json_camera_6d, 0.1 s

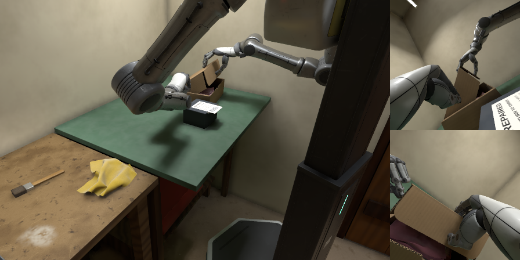R 89 -300 1299, -39 71 59, -83 -55 11, 54, tips 15 27 133, 25 96 136, 6 98 135, -11 103 132. L -30 -193 1188, 25 12 96, -20 98 -6, 0, tips 18 -45 135, 18 -55 136, 7 -48 71, -11 -45 63. Base. Camera 1350, 3 -87 -50
{"right": {"position": [0.089, -0.300, 1.299], "rotation": [-0.405, 0.445, -0.799, -0.826, -0.552, 0.112], "gripper": 0.054, "thumb": [0.015, 0.027, 0.133], "index": [0.025, 0.096, 0.136], "middle": [0.006, 0.098, 0.135], "ring": [-0.011, 0.103, 0.132]}, "left": {"position": [-0.030, -0.193, 1.188], "rotation": [0.946, 0.181, -0.268, -0.205, 0.977, -0.064], "gripper": 0.000, "thumb": [0.018, -0.045, 0.135], "index": [0.018, -0.055, 0.136], "middle": [0.007, -0.048, 0.071], "ring": [-0.011, -0.045, 0.063]}, "base": [0.000, 0.000, 0.000]}

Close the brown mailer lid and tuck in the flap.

{"right": {"position": [0.089, -0.300, 1.300], "rotation": [-0.405, 0.445, -0.799, -0.826, -0.553, 0.111], "gripper": 0.051, "thumb": [0.015, 0.029, 0.132], "index": [0.025, 0.095, 0.136], "middle": [0.006, 0.097, 0.135], "ring": [-0.011, 0.104, 0.132]}, "left": {"position": [-0.030, -0.192, 1.188], "rotation": [0.946, 0.181, -0.268, -0.204, 0.977, -0.063], "gripper": 0.000, "thumb": [0.020, -0.069, 0.125], "index": [0.023, -0.032, 0.125], "middle": [0.007, -0.048, 0.071], "ring": [-0.011, -0.045, 0.063]}, "base": [0.000, 0.000, 0.000]}
